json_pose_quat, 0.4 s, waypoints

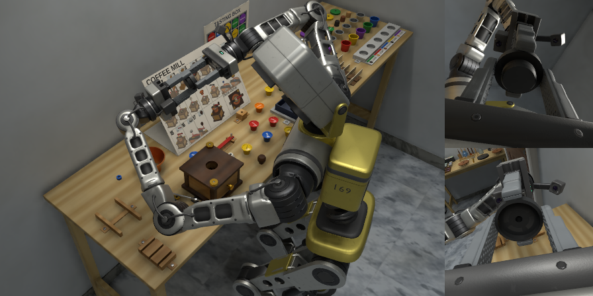R 413 -13 405, 49 83 -26, 86 -50 0, 55. L 421 0 401, -48 -84 26, 13 22 97, 55. Base. Camera -89 894 1140, 30 -65 -70, -91 -41 0
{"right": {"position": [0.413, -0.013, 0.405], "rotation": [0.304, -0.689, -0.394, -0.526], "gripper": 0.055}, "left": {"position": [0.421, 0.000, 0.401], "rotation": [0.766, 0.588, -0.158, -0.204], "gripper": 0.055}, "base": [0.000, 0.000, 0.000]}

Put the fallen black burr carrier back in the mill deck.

{"right": {"rotation": [0.302, -0.689, -0.396, -0.527], "gripper": 0.045}, "left": {"position": [0.420, 0.000, 0.401], "rotation": [0.767, 0.588, -0.159, -0.204], "gripper": 0.066}}
